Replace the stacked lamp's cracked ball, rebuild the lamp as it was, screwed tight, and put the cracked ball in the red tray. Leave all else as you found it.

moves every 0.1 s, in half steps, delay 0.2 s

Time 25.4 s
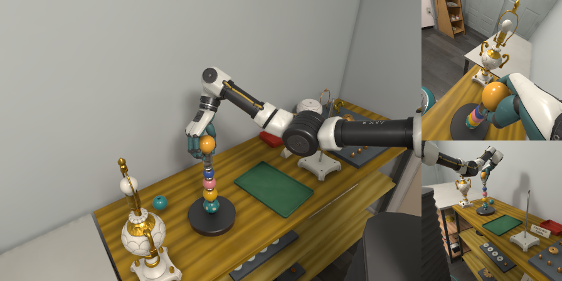C535 R489639426517597480424500435025t516526624i523567625m505565624r490543556l478542551e557608404

R504496498500558500500t500497500i500504500m500504500
R507496498500578500500t500493500i500510500m500510500r500499502l500499501
R507498498500588500500t500492500i500508500r500497503l500500503
R507498498500594500500t500495500m501507501r500499505l500499503
R506496497499602501500r500499503l501498506
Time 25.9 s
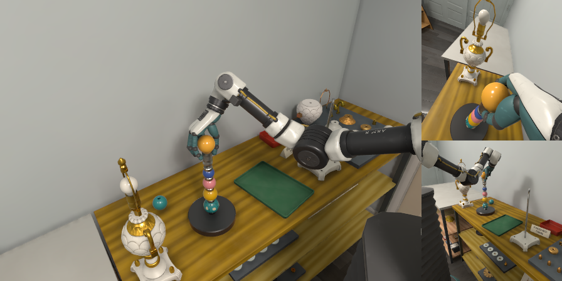C535 R489638426508597475404500472034t516521624i523571625m505570625r490543556l478542551e567622404

R505496494499604501500r500500502
R504496493500602500500r500501504l500500503
R503496494501598499500t499500500r500500504l500500502
R503498494500598497500r500500503
R504500493500598497500
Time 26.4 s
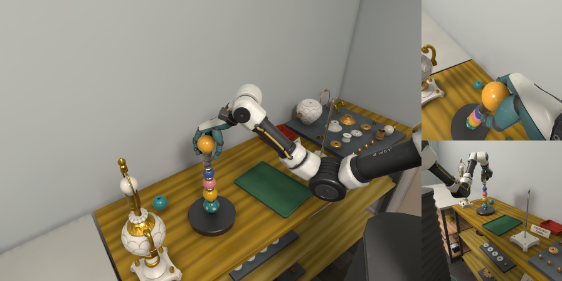C535 R490638426483596479420499560045t516516624i523576625m506577626r490541562l479539558e573639388

R504498493500604497500r500499501l501500501
R502496491500606497500
R500496492501600499500r500499501
R498496490501590499500
R498496493500574497500
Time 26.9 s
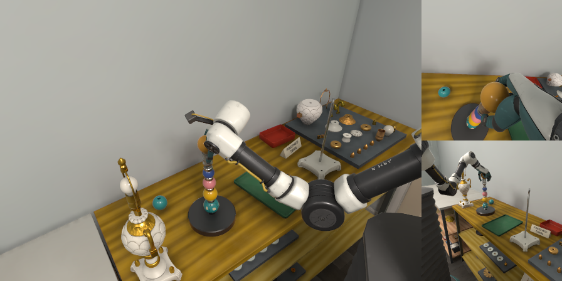C535 R490638426473596503513501599045t515516624i523576625m506577626r490540565l479539560e557634365

R500496494499558499500
R501496496500540500500
R501496496500524500500
R501496496500512500500
R501496496
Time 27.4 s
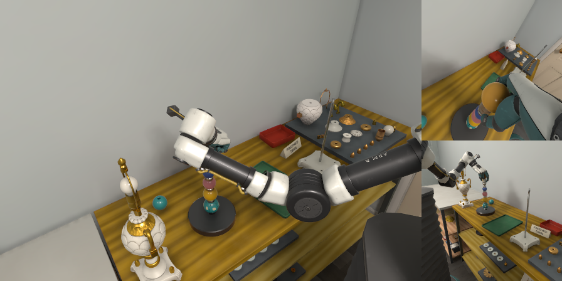C535 R490639426479596516562500578045t515516624i523576625m506577626r490540566l479539560e550625366

hold
hold
R501496499500494500500t500505500i501496500m500495500
R501496499499490499500t500512500i501488500m500488500
R501498499499490499500t500512500m500488500
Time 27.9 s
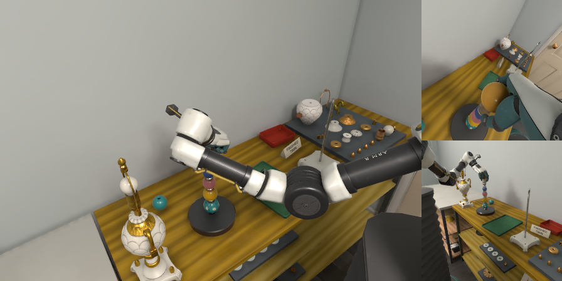C535 R490638426480596517566500575045t515516624i523576625m506577626r490540566l479539560e549623366

R501498499500490500500t500509500i500495500m500494500
R501498499501480501500t501502499m500499499
R501498499500466500500t501511497i499496498m500495497r500501498l500500498
R503498500500446500500t502519494i498491497m499491496r500500497
R503496503500426500500t502521494i498489497m499490496l500500497
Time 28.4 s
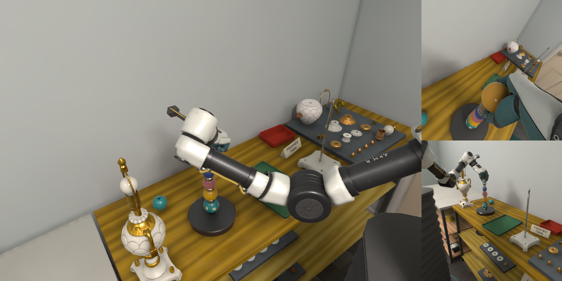C535 R490638426478597514554500584028t515524624i524567625m506567625r490540566l479539560e551626365

R503496503501410501500t501521494m499490497r500500497
R502496504501402501500r500500497l501500498
R500496503500398500500r500500497l501501498
R499496501500398500500r500500497l501501498
R499496501501398501500l500500498
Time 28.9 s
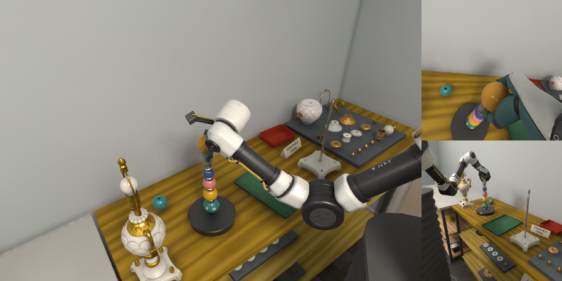C535 R490639426475597494480501598025t515525624i523566625m506565625r490540561l479540556e562637369

R497496500501400501500r500501497l500500498
R496496499500400500500
R496496499500400500500l500501498
R497496497499400501500
R496496496499400501500t500521493r499501499
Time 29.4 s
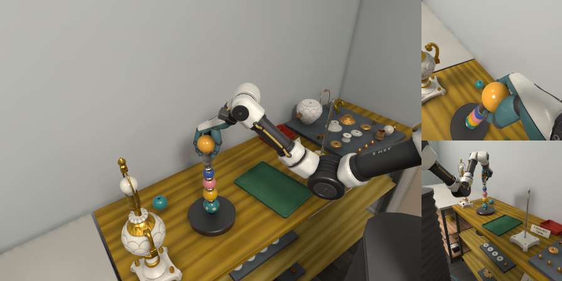C535 R489638426493597476405500531025t515525624i523566625m505565625r491541557l479540553e574634396

R496496496499406501500
R498496496499416501500r499501499l500501499
R498496496500432500500
R498496496500446500500
R501496496501462501500
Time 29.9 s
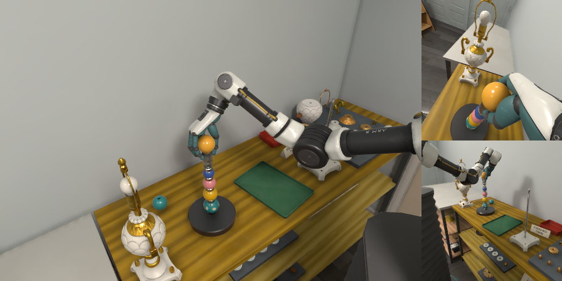C535 R489638426511596476410500457025t515526624i523566625m505565625r490542556l478542551e565619404

R501496496501476501500
R501496496500488500500
hold
hold
hold
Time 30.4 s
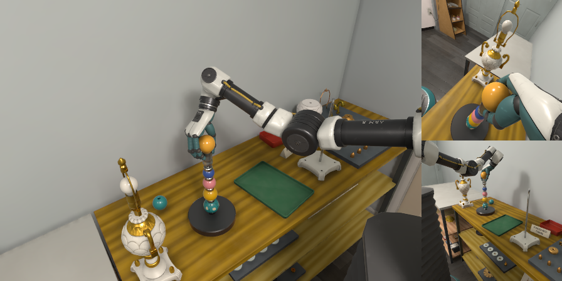C535 R489638426517596480424500435025t514525624i523565625m505565625r490542556l478542551e557607404

hold
R503496497
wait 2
R503496497501506501500t500513497i500494499m500495498r500501500
R504496498501514501500t500502500i500499500m500499500r500501500
R504496498500536500500t500498500i500502500m500502500r500499500
R506496500499558501500t500496500i499504500m500503500r500499500
R507496501499576501500t500493500i500508500m500510500r500499501l500499501
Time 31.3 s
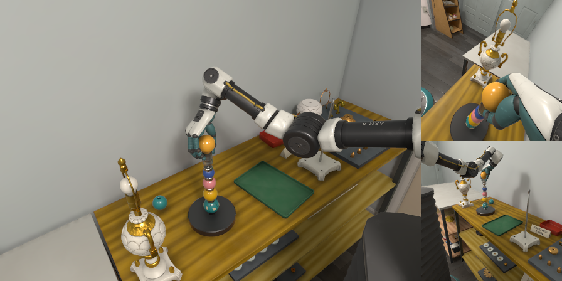C535 R489638426516597480421500439026t514525624i524566625m505566625r490543556l478542551e558610404

R507498498499588499500t501493500i500509500m500512500r500498503
R507498495499596499500t501496500m501508500r500499506l501498505
R504496493500602500500r500499504l500499503
R503496494500602500500m501499500r500500503l501499506
R503496494500602500500m500499500r500501504
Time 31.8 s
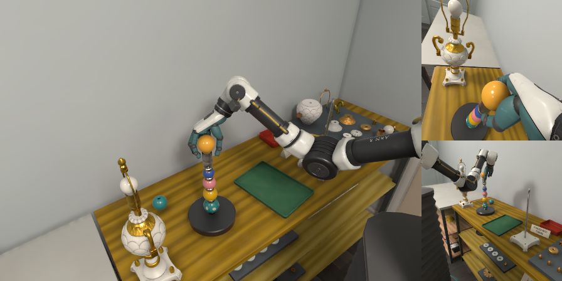C535 R490639427499596474400501507045t515517624i523576625m506578625r490540559l478541553e573630401

R504496496500598500500l501499504
R505498494500598497500
R504498493500598497500r500500502
R502498491500602497500
R501498490500608497500
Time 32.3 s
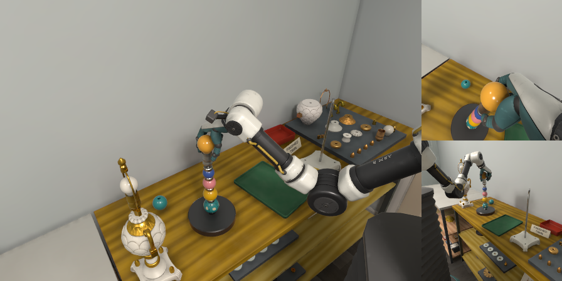C535 R490638426477596486448500585045t515517624i523577625m506577625r490541565l479539559e568640378

R498496490500602497500
R497496492500590497500
R498496493500574497500
R500496494501556499500
R501494496500538500500
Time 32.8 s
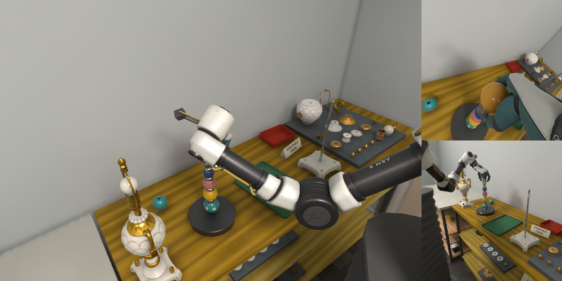C535 R490638426475597509538501593045t515517624i523577625m506577625r490541566l479539560e554631365

R501496496500524500500
R501496496500512500500
hold
hold
hold
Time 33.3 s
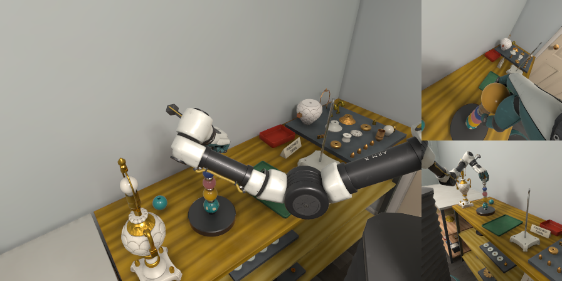C535 R490638426480597517566500575045t515517624i523577625m506577625r490541566l479539560e549623366

R500496497500496500500t500510500i500490500m500489500
R500496497500494500500t500511500i500489500m500488500
R501498496500492500500t500511500i500489500m500489500
R503498497500490500500t500497500i500496500
R501498499500480500500t500502500i500499500m500498499
